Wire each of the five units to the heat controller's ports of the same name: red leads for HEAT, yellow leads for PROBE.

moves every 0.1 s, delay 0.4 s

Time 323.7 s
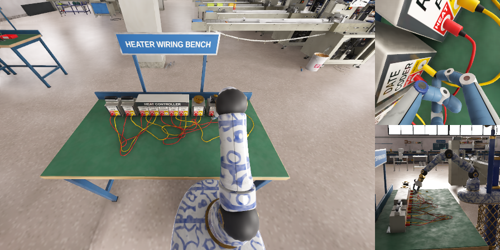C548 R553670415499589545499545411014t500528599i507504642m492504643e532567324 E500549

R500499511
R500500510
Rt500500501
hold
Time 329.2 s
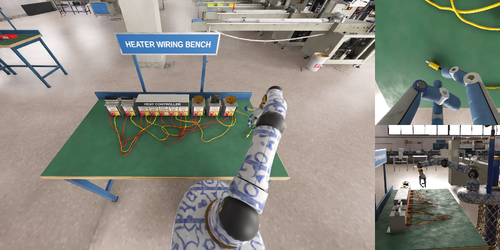C548 R607666382478595480570530565026t500528602i515509646m485509647e578594326 E500549

hold
hold
R499503499
R498507498500499500500
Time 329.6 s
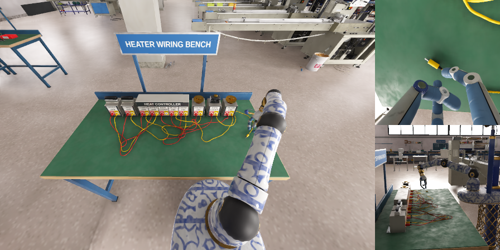C548 R607669381479596479568530567026t500528602i515509646m485509647e578593326 E500549

R498512497500498500500
R498515497501497500500
R498516498
R499513499500499500500
R499510500
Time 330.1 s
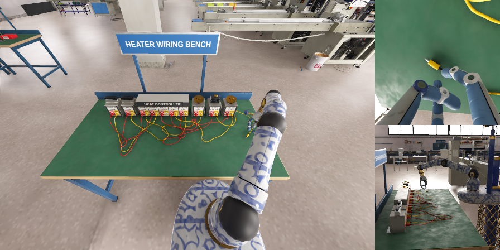C548 R606671380479596479568530567026t500528602i515509646m485509647e578593326 E500549

R500506500
Ri500501501
Ri500501502m500502501
Ri499502502m500504502
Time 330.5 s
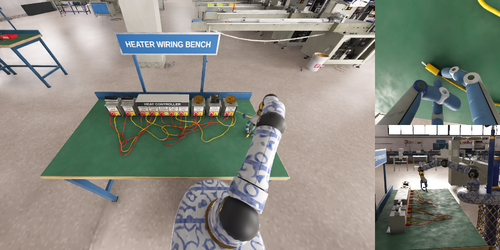C548 R606677380480596479566529569026t500528602i515509646m485508646e578594326 E500549

R499504499i499503502m500505503
Ri493498500m508499500
Ri487494493m513494493
hold
Ri495497496m505498496
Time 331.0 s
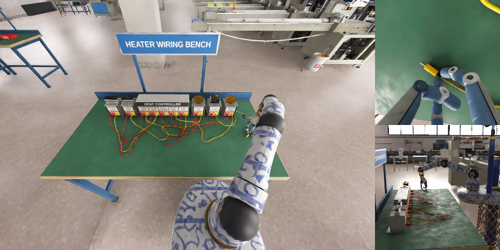C548 R606677380480596479566529569024t500528602i514507646m485507646e578594326 E500549

Ri495501498m505501498
Ri495501498m505501498
Rt500500499i494499498m506500498
Ri494499497m506499498
